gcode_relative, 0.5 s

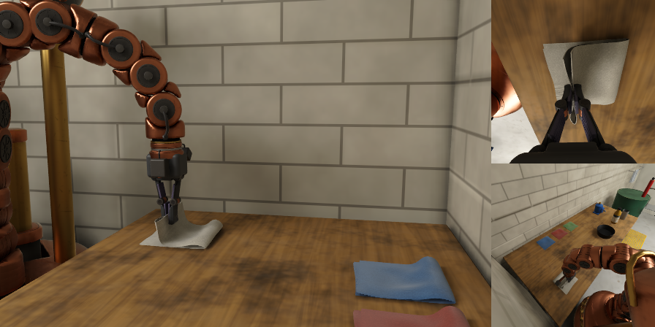R 237 341 45, 1 1 -100, 72 69 2, 3. Camera 1121 -24 297, -84 52 -15, 53 85 0

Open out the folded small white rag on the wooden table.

G91 G1 X46.8 Y45.3 Z54.0 A0.0 B0.0 C0.0 S0.0
